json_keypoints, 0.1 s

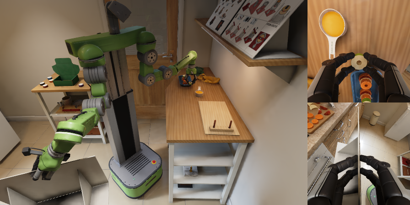R 362 -624 1124, -44 -53 -72, -87 45 20, 0, tips 19 -6 145, 18 8 146, -18 8 146, -18 -5 146. L 158 644 948, 0 0 -100, -77 -64 0, 19, tips 19 18 146, 18 -17 146, -18 -17 146, -18 18 146. Base. Camera 947 -553 1662, -62 56 -55, 70 72 -5
{"right": {"points": [415.3, -560.5, 1210.6, 370.8, -628.4, 1121.6, 353.5, -619.3, 1125.6], "thumb": [18.6, -5.6, 145.3], "index": [18.4, 7.7, 145.5], "middle": [-18.4, 8.0, 145.6], "ring": [-18.4, -5.1, 145.6]}, "left": {"points": [157.1, 643.9, 1067.9, 142.4, 631.0, 947.9, 172.9, 656.1, 948.0], "thumb": [19.1, 18.2, 146.0], "index": [18.4, -17.3, 145.7], "middle": [-18.4, -16.6, 145.8], "ring": [-18.4, 18.4, 145.9]}, "base": [0.0, 0.0, 0.000]}

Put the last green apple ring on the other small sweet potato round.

{"right": {"points": [415.4, -560.1, 1211.2, 370.9, -628.1, 1122.4, 353.5, -619.0, 1126.4], "thumb": [18.9, 6.4, 139.3], "index": [19.4, -14.4, 133.5], "middle": [-18.4, -16.0, 131.6], "ring": [-18.4, 14.8, 134.7]}, "left": {"points": [114.8, 677.3, 1072.8, 105.8, 669.1, 952.8, 124.8, 685.1, 952.9], "thumb": [18.5, 11.2, 143.5], "index": [18.4, -7.2, 142.3], "middle": [-18.4, -5.6, 141.9], "ring": [-18.4, 8.1, 142.2]}}
